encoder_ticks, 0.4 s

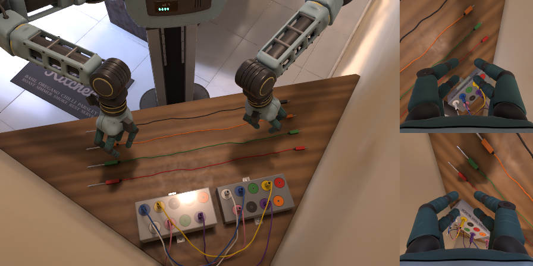R joints 118 54 -115 115 -95 81 108, 490 -242 175, 28 -16 -95, -61 73 -30, 25, tips 19 -21 131, 19 21 131, -19 21 131, -19 -21 131. L joints 119 26 -120 93 -79 89 110, 504 174 180, 7 35 -94, 63 71 31, 25, tips 19 21 131, 19 -21 131, -19 -21 131, -19 21 131. Torso joints 740. Base. Camera 819 -126 906, -40 13 -91, 22 98 5
3390,2664,738,3360,963,2968,3281,25,19,-21,131,19,21,131,-19,21,131,-19,-21,131,3401,2340,685,3111,1152,3057,3296,25,19,21,131,19,-21,131,-19,-21,131,-19,21,131,740,0,0,2048

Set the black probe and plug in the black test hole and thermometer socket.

3404,2618,685,3394,994,3061,3174,26,19,-21,131,19,21,131,-19,21,131,-19,-22,131,3404,2339,625,3194,1140,3138,3191,26,19,21,131,19,-21,131,-19,-22,131,-19,21,131,740,0,0,2048
